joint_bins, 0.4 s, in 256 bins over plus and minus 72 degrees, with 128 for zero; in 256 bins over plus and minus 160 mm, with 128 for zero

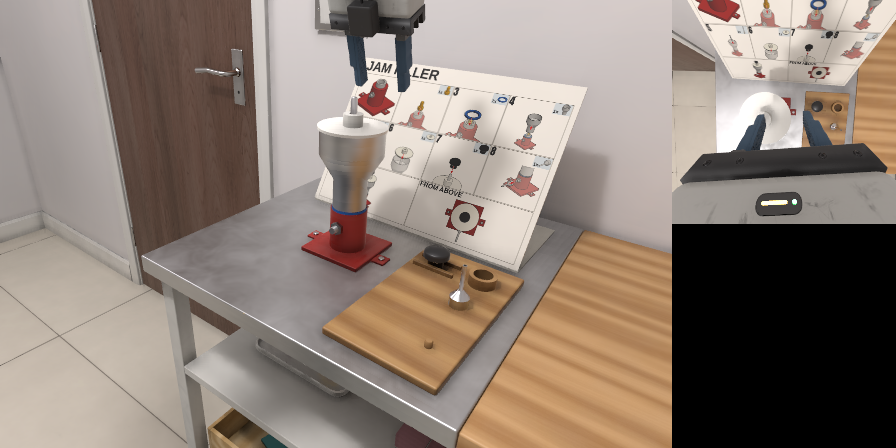R joints -17 32 80 13 50 146, 687 237 1131, 25 25 -94, 71 -70 0, 54. Torso joints 555. Camera 455 -395 1241, 24 86 -45, 97 -25 3

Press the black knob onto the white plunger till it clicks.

136 141 119 130 123 123 124 128
